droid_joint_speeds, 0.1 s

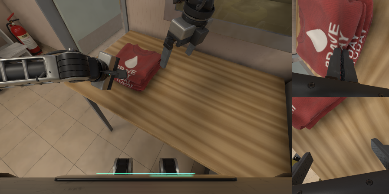R joints 107 36 -100 103 -78 79 -151, 444 -103 916, 7 12 -99, 60 -80 -6, 110. L joints 72 51 -90 127 35 -58 -30, 457 97 828, 62 -34 -71, -62 35 -70, 4. Torso joints 313. Base. Head 0 56. Camera 111 0 1174, 56 0 -83, 0 -100 0

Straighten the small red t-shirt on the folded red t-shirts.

[0.00, 0.00, 0.00, 0.00, 0.00, 0.00, 0.00, 0.00, -0.03, 0.05, 0.02, 0.00, 0.01, 0.09, 0.01, 0.88, 0.000, 0.000, 0.000, 0.00, 0.00, 0.00]
